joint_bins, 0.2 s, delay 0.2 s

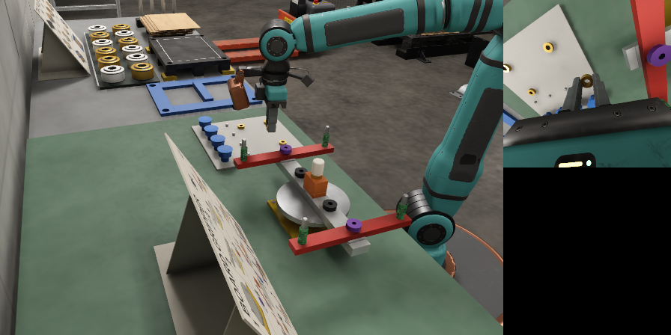R joints 25 -11 116 0 76 -11, 487 -203 108, 0 -1 -100, 24 97 -1, 20. Base. Camera 942 715 632, -34 -77 -54, -92 38 4

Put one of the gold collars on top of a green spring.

108 128 125 128 131 148 34 128 128 128
